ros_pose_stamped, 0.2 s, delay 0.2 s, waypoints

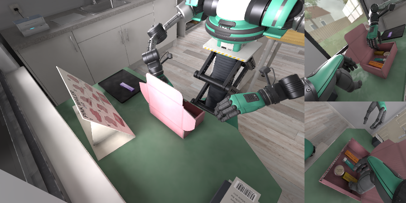R 543 -18 91, 6 -11 -99, 5 99 -10, 38, tips 14 20 124, 21 73 125, 4 73 125, -12 73 122, -27 74 109. L 491 248 151, 21 -33 -92, -75 54 -37, 40, tips 15 -19 124, 21 -74 126, 4 -74 125, -13 -75 121, -28 -76 109. Base. Camera 934 382 643, -43 -56 -71, -73 67 -9
right_pose: {position: {x: 0.5434, y: -0.0176, z: 0.0908}, orientation: {x: 0.024, y: 0.998, z: -0.053, w: 0.032}}
right_gripper: {position: 0.0376}
right_thumb: {thumb_x: 0.0144, thumb_y: 0.0203, thumb_z: 0.1242}
right_index: {index_x: 0.0208, index_y: 0.0727, index_z: 0.1253}
right_middle: {middle_x: 0.0039, middle_y: 0.0732, middle_z: 0.1254}
right_ring: {ring_x: -0.0124, ring_y: 0.0733, ring_z: 0.1220}
right_little: {little_x: -0.0271, little_y: 0.0737, little_z: 0.1092}
left_pose: {position: {x: 0.4910, y: 0.2484, z: 0.1514}, orientation: {x: -0.434, y: 0.878, z: -0.200, w: 0.023}}
left_gripper: {position: 0.0400}
left_thumb: {thumb_x: 0.0148, thumb_y: -0.0192, thumb_z: 0.1243}
left_index: {index_x: 0.0208, index_y: -0.0741, index_z: 0.1257}
left_middle: {middle_x: 0.0038, middle_y: -0.0744, middle_z: 0.1250}
left_ring: {ring_x: -0.0129, ring_y: -0.0748, ring_z: 0.1213}
left_little: {little_x: -0.0278, little_y: -0.0765, little_z: 0.1094}
base: {forward: 0.0000, left: 0.0000, turn_left: 0.000}

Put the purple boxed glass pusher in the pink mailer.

right_pose: {position: {x: 0.5242, y: -0.0767, z: 0.1270}, orientation: {x: 0.152, y: 0.986, z: -0.053, w: 0.033}}
right_gripper: {position: 0.0385}
right_thumb: {thumb_x: 0.0146, thumb_y: 0.0195, thumb_z: 0.1242}
right_index: {index_x: 0.0208, index_y: 0.0732, index_z: 0.1253}
right_middle: {middle_x: 0.0039, middle_y: 0.0738, middle_z: 0.1253}
right_ring: {ring_x: -0.0124, ring_y: 0.0748, ring_z: 0.1220}
right_little: {little_x: -0.0271, little_y: 0.0764, little_z: 0.1091}
left_pose: {position: {x: 0.4914, y: 0.2486, z: 0.1519}, orientation: {x: -0.434, y: 0.878, z: -0.200, w: 0.023}}
left_thumb: {thumb_x: 0.0149, thumb_y: -0.0192, thumb_z: 0.1243}
left_little: {little_x: -0.0279, little_y: -0.0759, little_z: 0.1094}
base: {forward: -0.0001, left: 0.0002, turn_left: 0.000}
